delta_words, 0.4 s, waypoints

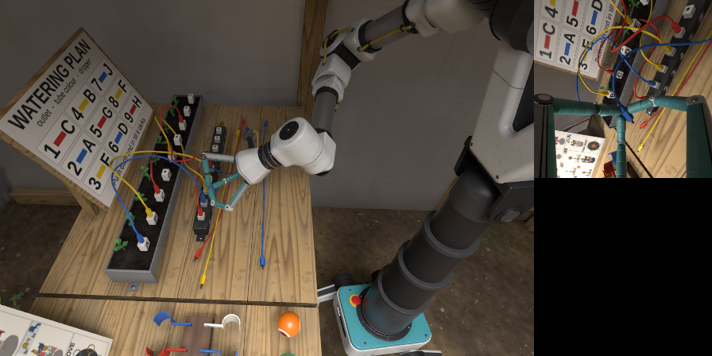R -159 623 494, -78 62 3, 61 77 -20, 9, tips 0 -9 165, 12 8 167, -9 2 166. Base. Camera 786, 0 76 66, 100 -1 0

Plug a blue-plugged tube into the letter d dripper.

R left 87 up 30 away 96 tipaway 19 ccw 12 tipleft 14 close 9t500505497i490493494m508499496
